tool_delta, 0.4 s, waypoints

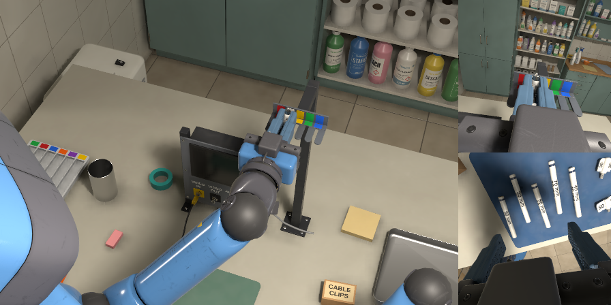R 317 1179 536, 0 100 0, 89 0 -47, 94. L 98 846 815, 35 0 94, 94 0 -35, 10. Base. Camera 2161, 0 75 66, 100 0 0

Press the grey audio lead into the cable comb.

R500500500 L499500500500500500520 B500500500
